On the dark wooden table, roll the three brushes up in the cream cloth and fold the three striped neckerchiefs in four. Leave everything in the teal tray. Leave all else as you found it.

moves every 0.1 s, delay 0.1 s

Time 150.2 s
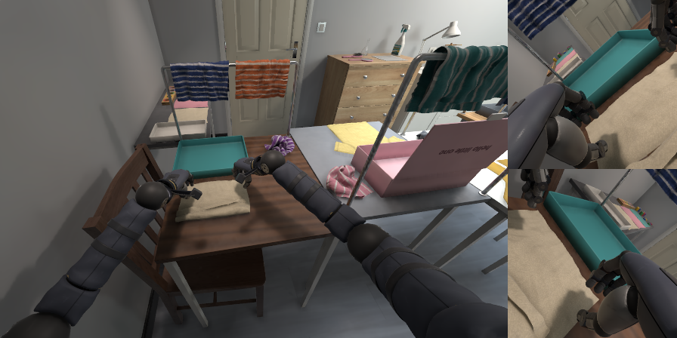C540 R489630389486598516436478574033t515523625i521571625m504570625r487571622l472573609e566605307 L441628374501593536498536407032t515477624i521429626m504430625r487429622l472427609e404615266 E491540

R513494506 L502490496
R501499501
R499501500500500500500
R499500500
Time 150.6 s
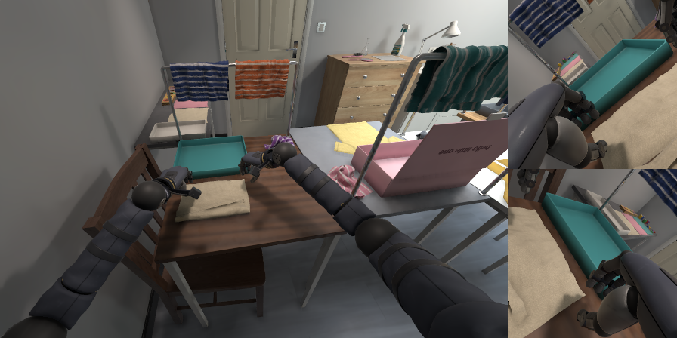C540 R494628392484597516432478570033t515523625i521571625m504570625r487571622l472573609e570602309 L442624373501592539498539408032t515477624i521429626m504430625r487429622l472427609e403615265 E491540

L501500500
Lt506498501i500494500m500498500
Lt531483497i501474499m500488503r500493501l500498500
Lt549463483i503451490m500454500r499477502l496488499
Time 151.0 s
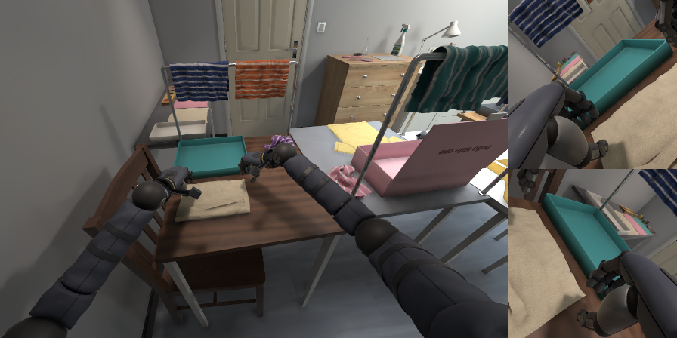C540 R494628392484597516432477570033t515523625i521571625m504570625r487571622l472573609e569602309 L442624373501592539498539408034t519476625i521426626m504428625r487429622l472427609e403615265 E491540

Lt545445466i505443479m500435489r497446491l493475494
Lt517439456i504455474m501436475r496443482l490462484
Lt493452463m501462477r497458480l492464479
Lt486473480i501490490
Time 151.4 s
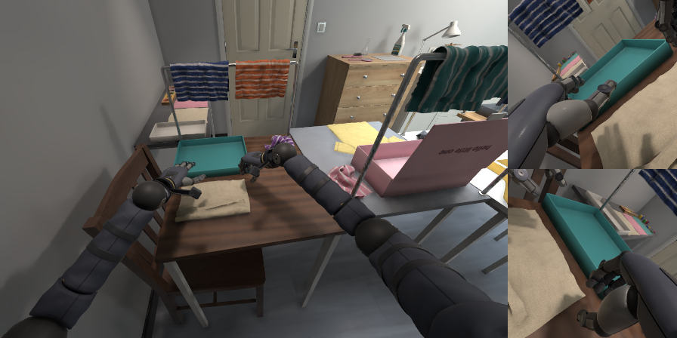C540 R494628392484597516432477570033t515523625i521571625m504570625r487571622l472573609e569602309 L442624373501592539498539408039t571414587i526363604m504357612r484371612l464394600e403615265 E491540

Li501496495m500494494r499490491
Lt494497500r499493493l499496496
Rt506503500i500506501m500502500 Lt497499500
Rt530516497i502527499m500512503r500507501l500502500 Lr500498497
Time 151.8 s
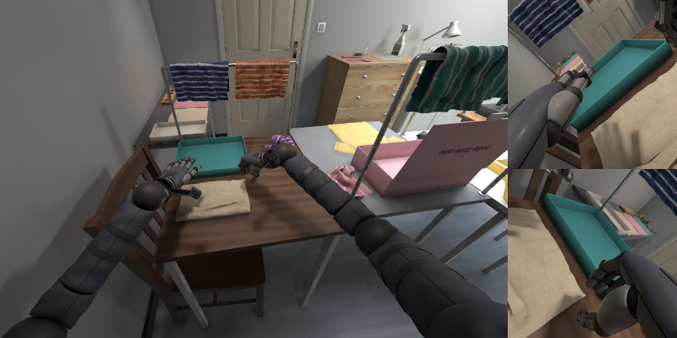C540 R494628392484597516432477570033t515523625i521571625m504570625r487571622l472573609e569602309 L442624373501592539498539408030t557397575i527357597m505347602r482356599l460378586e403615265 E491540

Rt548537484i503549490m500546501r499523502l497509499 Ll500499498
Rt546554467i505557478m500565489r496554491l492529492
Rt518561456i504545474m500564475r496557482l490539484
Rt490551461i502524482m501538476r497542480l492536480 Ll500499499
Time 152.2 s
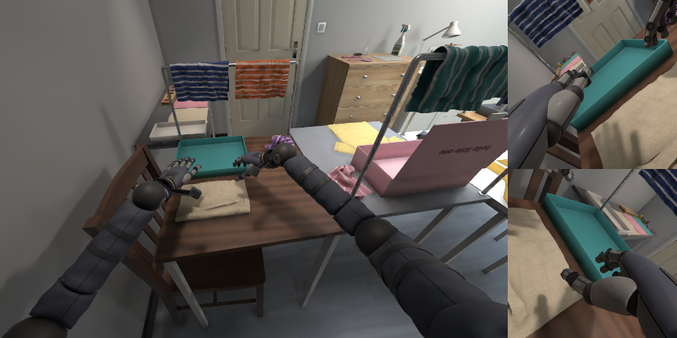C540 R494628392484597516432477570046t569565603i525626612m504626623r485610621l467592606e569602309 L442624373501592539498539408029t555396574i527357596m505347602r482355597l461378587e403615265 E491540

Rt487528478i501510490l495522483
Rt491511492i500504496m500506494r499511490 Ll499498498
Rt496501501r499507493l499504495 Ll499499498
R499503490501500501500t497501501e509504495 L502503493501501500500l499499498
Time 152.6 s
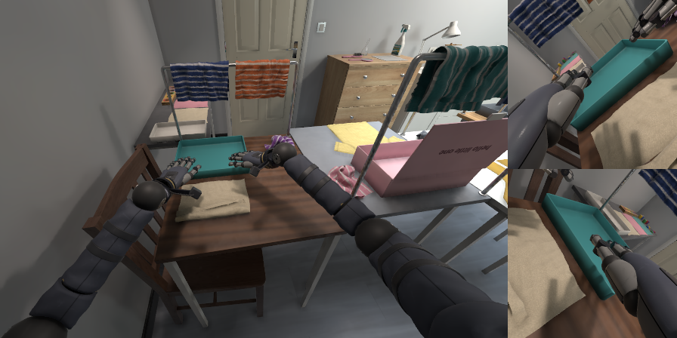C540 R494628392484597516432477570030t558604573i527643597m504652603r483642601l460621586e569602309 L442624373501592539498539408029t555396574i527357596m505347602r482355597l460377585e403615265 E491540

R497508475503501502500r500502498l500501499 L505509482501502500500
R496512464503501503500 L507513474500502500500l500498498
R496512461503501504500 L508514472500502500500
R496511463504501504500 L507514472500502500500
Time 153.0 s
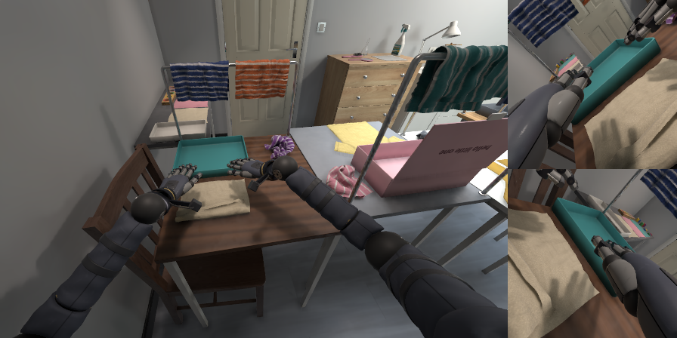C540 R492631381481596520434473569030t555604574i526644597m504653602r482645597l460623585e575607303 L444628365502592540496540408029t555396574i527357596m505347602r482355597l460377586e401618260 E491540

R495512463504501503500 L507514473500503500500l500499498
R494513463503501503500 L508514473
R495512463503501503500 L508514473500502500500
R496512463503502503500 L507514473500503500500l500499499
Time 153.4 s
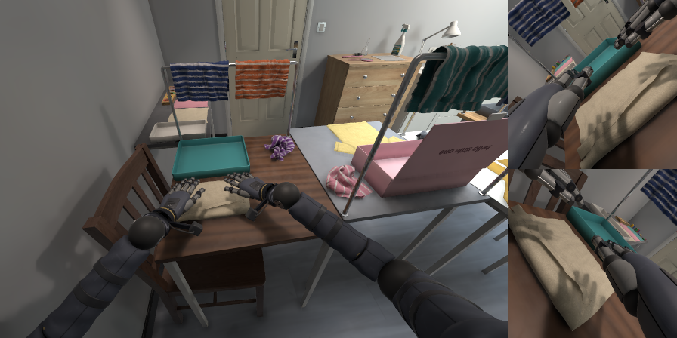C540 R490636365476594526437465569030t555604574i526644597m504653602r482645598l460623585e580617292 L447634353503592540493540409029t555396574i527357596m504347602r482355597l460378586e400622249 E491540

R496512463503502503500 L507514473
R495512469502501502500 L506514477499502500500
R496512479 L505513484l499499498
R497512486 L504512489499500500500
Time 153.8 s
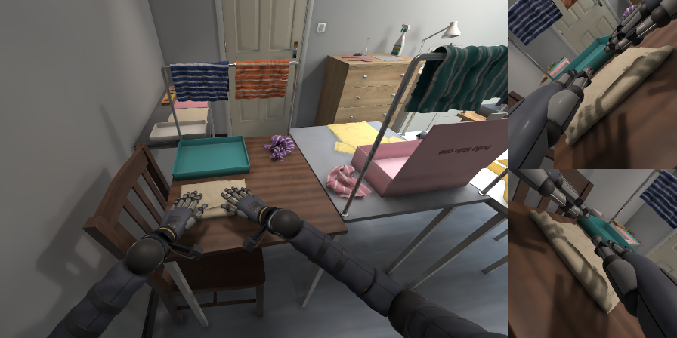C540 R488641351473592530439460569030t555604574i526644597m504653602r482645598l460623585e582625279 L450640343504592540490540409029t555396574i527357596m504347602r482355597l460377585e398624239 E491540

R497512487499500499500 L503512490
R498511487498500499500 L503512489498500500500l500499499e499500492
R498511487 L503511489
R498511490 L502511492l500498498
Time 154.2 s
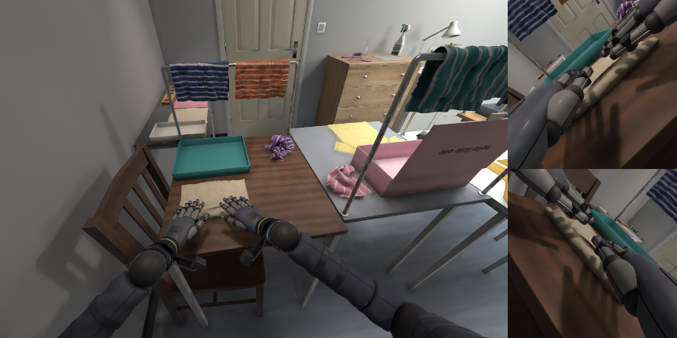C540 R487646345474592528439462570030t555604574i526644597m504653602r482645598l460623585e582628274 L451645338504592538490538408029t555396574i527357596m504347602r482355597l460378586e399625234 E491540

R498511494 L501511496l500498498
R499510498500500499500 L500510498
R499510499 L500510499
R499507499 L500507500
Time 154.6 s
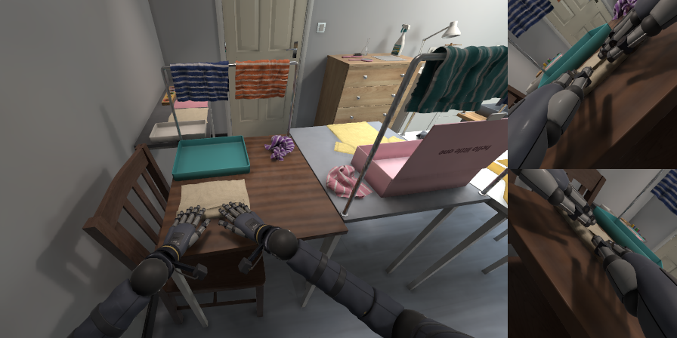C540 R487651343475593528439462570030t555604574i526644597m504653602r482645598l460623585e581629271 L452650336504593538490538408029t555396574i527357596m504347602r482355597l460376584e399626231 E491540

Ll500501501
R500501500
hold
hold
R500501501 L500501500
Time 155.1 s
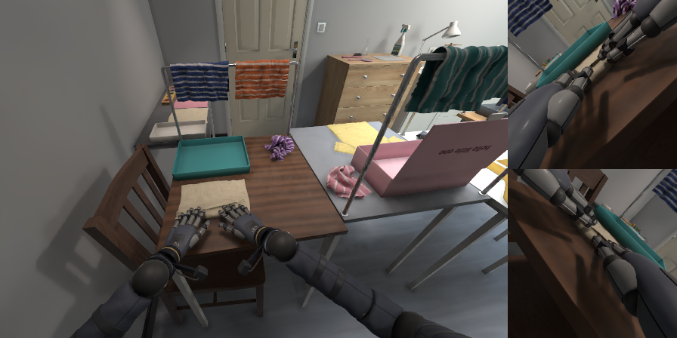C540 R486652343475593528439462569030t555604574i526644597m504653602r482645598l460623585e581629270 L452651336504593538490538408029t555396574i527357596m504347602r482355597l460377585e400626231 E491540

R500503502 L500503501
R500504502 L500505502
R500504502 L500506502
R499503504 L500504504
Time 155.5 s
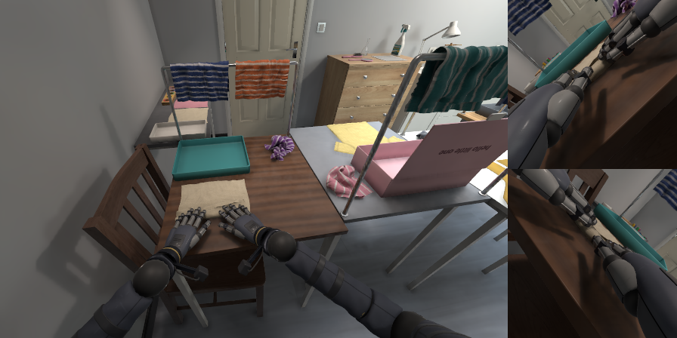C540 R486654343475593528439462569030t555604574i526644597m504653602r482645598l460623585e581629270 L452653337504593538490538408029t555396574i527357596m504347602r482355597l460377585e400627231 E491540

R499502506 L499502506
R499501508 L498500508
R499500509 L498500509
R499500509 L499500509
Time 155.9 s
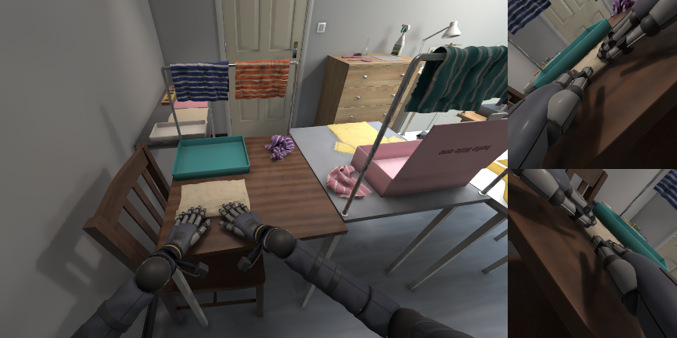C540 R486654346475593528439462569030t555604574i526644597m504654601r482645598l460623585e580629272 L451653339504593538490538408029t555396574i527357596m504347602r482355597l460377585e401627233 E491540

R499501509i500500499m501499501 L499501509
R498501508i500500499 L499500509
R498501508i501500499 L499500508
R499501506i501500499 L499500506
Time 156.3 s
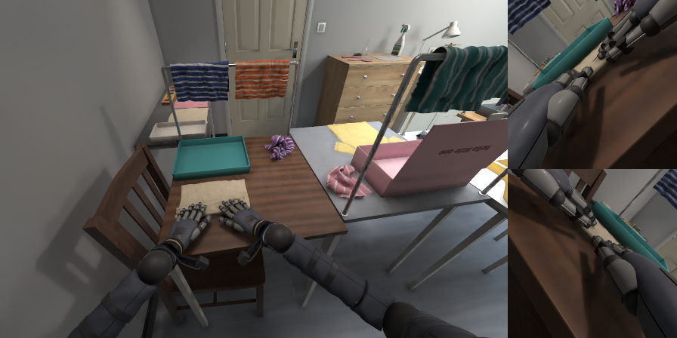C540 R485654350475592528439462569029t555604574i526643598m505653602r482645598l460623585e579628274 L451653343504593538490538408029t555396574i527357596m504347602r482355597l460377585e401627236 E491540

R500501503i501499498
Rm499500500
Ri500501496
Ri499501497
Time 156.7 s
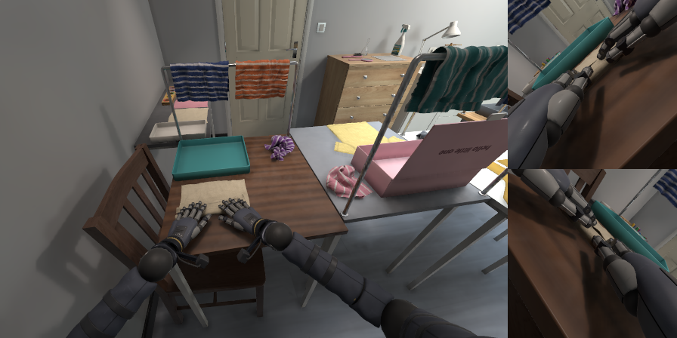C540 R485655351475593528439462569029t555604574i528643596m505653602r482645598l460623585e578628275 L451653344504593538490538408029t555396574i527357596m504347602r482355597l460377585e401627237 E491540

Ri499500500
Ri500500502
Ri500499503 L500500500
R500499503i500498504 L500500503
